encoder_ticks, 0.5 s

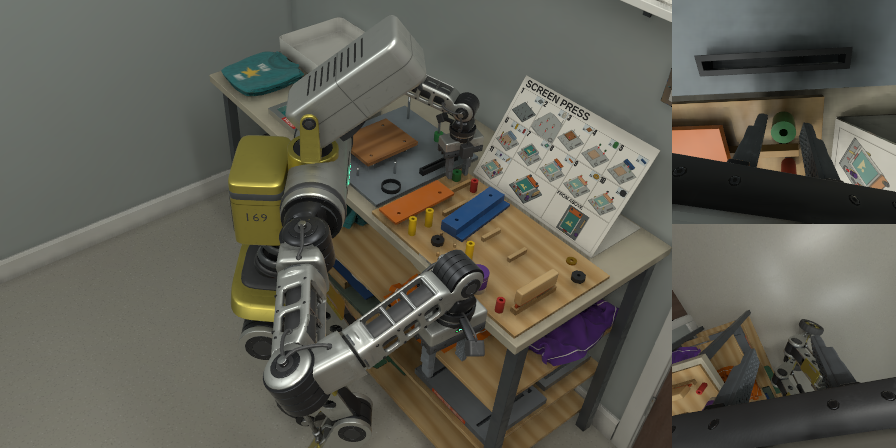R joints 98 90 -74 121 -77 111 90, 299 -389 1056, 0 0 -100, -83 -56 0, 60. L joints 60 79 -76 99 -98 76 -47, 387 434 834, 0 0 -100, 92 39 0, 38. Torso joints 396. Base. Camera 176 -1167 2051, -6 75 -66, 100 7 -1
3166,3077,1209,3429,1177,3311,3068,60,2736,2948,1180,3172,935,2908,1514,38,396,0,0,2048

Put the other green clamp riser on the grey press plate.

3166,3077,1209,3429,1177,3311,3068,60,2731,2947,1178,3170,933,2901,1514,18,396,0,0,2048
